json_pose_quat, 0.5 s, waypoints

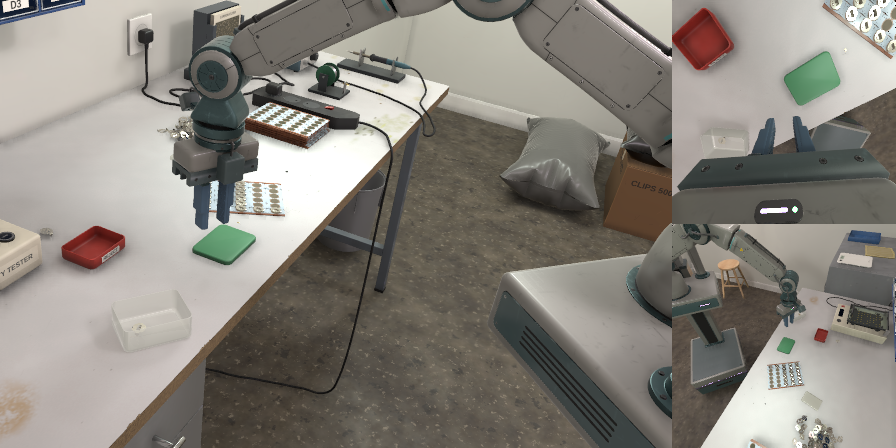R 454 514 836, 0 1 -100, 33 -94 -1, 25. Camera -377 740 1356, 77 -39 -51, -37 -92 14
{"arm": {"position": [0.454, 0.514, 0.836], "rotation": [0.003, -0.986, -0.168, -0.001], "gripper": 0.025}}

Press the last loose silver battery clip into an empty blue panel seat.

{"arm": {"position": [0.365, 0.605, 0.833], "rotation": [0.001, -0.895, -0.446, 0.000]}}
